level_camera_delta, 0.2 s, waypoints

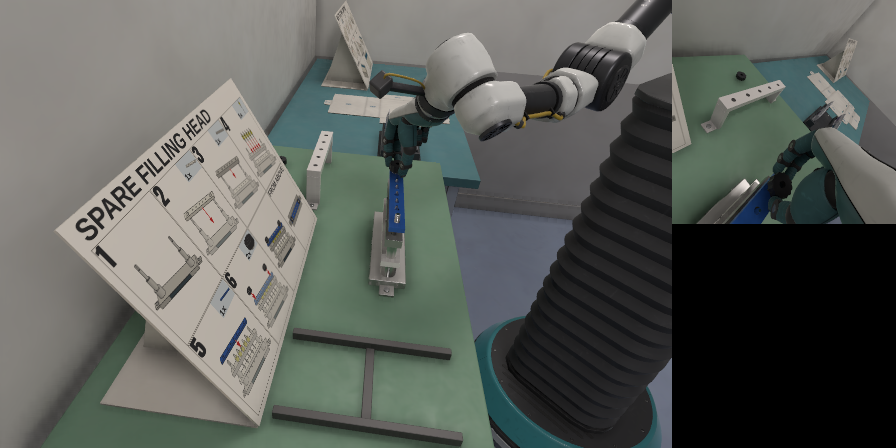R 130 335 652, -2 100 0, -22 0 98, 23, tips 13 26 124, 24 64 125, 6 65 125, -10 43 56, -22 42 51. Base. Camera 470, 3 59 81, 100 -6 0

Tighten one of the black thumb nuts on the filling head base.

R499500499500497499506t499496500i500504500m500504500r500500500l500500500 B500500500
